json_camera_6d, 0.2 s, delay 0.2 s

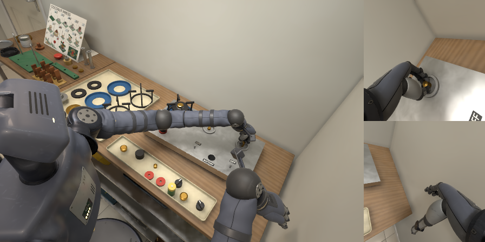R 216 264 611, -9 70 71, 99 2 11, 96, tips 15 -12 123, 21 106 124, 4 106 125, -13 107 122, -28 104 102. L 299 106 1047, -10 70 71, -88 27 -38, 9, tips 16 -35 124, 24 -59 126, 6 -58 125, -10 -40 61, -21 -40 55. Base. Camera 871, 9 -70 -71
{"right": {"position": [0.216, 0.264, 0.611], "rotation": [-0.058, -0.712, 0.700, 0.994, 0.023, 0.106], "gripper": 0.096, "thumb": [0.015, -0.012, 0.123], "index": [0.021, 0.106, 0.124], "middle": [0.004, 0.106, 0.125], "ring": [-0.013, 0.107, 0.122], "little": [-0.028, 0.104, 0.102]}, "left": {"position": [0.299, 0.106, 1.047], "rotation": [0.457, 0.664, -0.591, -0.884, 0.268, -0.382], "gripper": 0.009, "thumb": [0.016, -0.035, 0.124], "index": [0.024, -0.059, 0.126], "middle": [0.006, -0.058, 0.125], "ring": [-0.010, -0.040, 0.061], "little": [-0.021, -0.040, 0.055]}, "base": [0.000, 0.000, 0.000]}

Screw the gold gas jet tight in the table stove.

{"right": {"position": [0.216, 0.265, 0.611], "rotation": [-0.058, -0.711, 0.700, 0.994, 0.023, 0.105], "gripper": 0.096, "thumb": [0.015, -0.012, 0.123], "index": [0.021, 0.106, 0.124], "middle": [0.004, 0.106, 0.125], "ring": [-0.013, 0.107, 0.122], "little": [-0.028, 0.104, 0.102]}, "left": {"position": [0.299, 0.105, 1.047], "rotation": [-0.280, 0.659, -0.698, -0.956, -0.261, 0.136], "gripper": 0.000, "thumb": [0.016, -0.047, 0.120], "index": [0.022, -0.051, 0.123], "middle": [0.006, -0.052, 0.122], "ring": [-0.010, -0.040, 0.059], "little": [-0.021, -0.041, 0.052]}, "base": [0.000, 0.000, 0.000]}
